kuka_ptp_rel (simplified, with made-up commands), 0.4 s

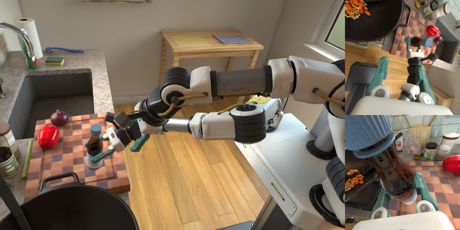R joints -46 76 -69 99 -20 -55 67, 670 -166 158, 92 18 -33, 24 -96 14, 46. L joints -22 24 2 81 8 44 -152, 561 -61 304, 42 -30 -85, 7 -93 36, 58. Torso joints 751. Camera 629 392 715, -28 -75 -60, -95 28 9

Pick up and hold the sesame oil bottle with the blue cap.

R: PTP_REL {A1 -7.94, A2 5.07, A3 -1.86, A4 6.47, A5 13.87, A6 -6.79, A7 -14.47}
R: GRIP(36.3)
L: PTP_REL {A1 0.00, A2 2.14, A3 0.22, A4 -0.94, A5 0.05, A6 -1.69, A7 -0.41}
